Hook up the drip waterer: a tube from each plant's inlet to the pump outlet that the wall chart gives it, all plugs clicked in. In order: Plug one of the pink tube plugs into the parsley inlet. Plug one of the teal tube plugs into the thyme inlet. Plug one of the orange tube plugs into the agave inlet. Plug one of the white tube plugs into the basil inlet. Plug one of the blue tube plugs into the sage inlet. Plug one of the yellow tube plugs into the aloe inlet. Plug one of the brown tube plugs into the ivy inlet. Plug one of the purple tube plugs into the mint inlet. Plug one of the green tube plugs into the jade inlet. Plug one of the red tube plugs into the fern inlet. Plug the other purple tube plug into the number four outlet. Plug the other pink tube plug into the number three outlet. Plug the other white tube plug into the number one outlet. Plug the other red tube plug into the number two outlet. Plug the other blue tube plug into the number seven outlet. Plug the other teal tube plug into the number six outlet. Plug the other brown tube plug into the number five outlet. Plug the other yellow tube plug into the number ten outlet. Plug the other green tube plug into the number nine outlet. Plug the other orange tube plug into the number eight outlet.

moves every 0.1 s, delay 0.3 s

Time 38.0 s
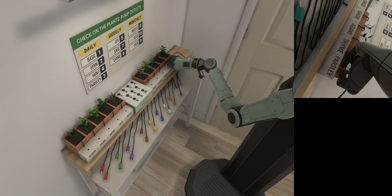C546 R543683517460521589408498460003t523540628i524568632m508555576r487551567e617684398

R507496484498500499500t500496500i499505500m500499508r500499506
R508498481493501498500m500500506r500499506
R510501479488502497500t500498500m500500504
R510505480483503495500t500501501
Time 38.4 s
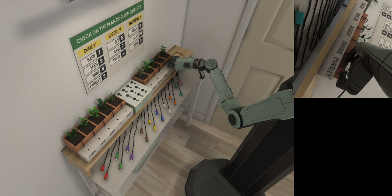C546 R545682514460522589408497460008t522537628i524574631m508553582r487549573e618685396

R509510481479503494500r500500501
R508512481478504494500t500501500m500500501
R507513481477504494500
R506515482476503494500
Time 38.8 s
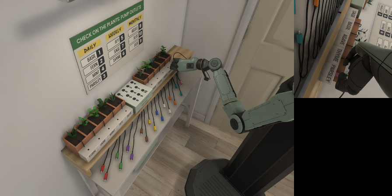C546 R549684505464538585407496463013t522533629i523578631m508552589r487548579e619687392

R505516483476503494500
R504516484477503494500
R504516484477503494500
R504517485477503493500
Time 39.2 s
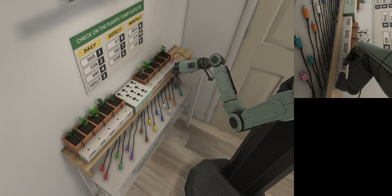C546 R553691496473568569405492470012t522534629i523578631m508552589r487548579e618686394

R504518485477503493500
R503518486478504494500
R503520487478504494500
R503521487477503494500
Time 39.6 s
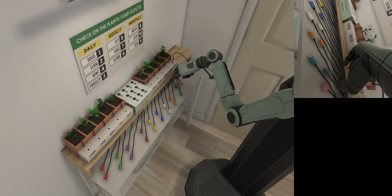C546 R555699488484589542403493478012t522534629i523578631m508552589r487548579e616683400

R503521488477503494500
R503520491479503494500
R502519493482503495500
R501514496487502497500
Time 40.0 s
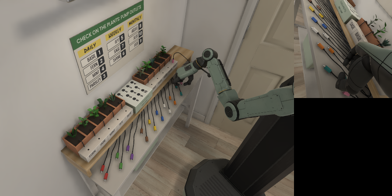C546 R557709480494599510401496485012t522534629i523578631m508552589r487548579e614679406

R500509498493501498500
R500504499497501499500
hold
hold
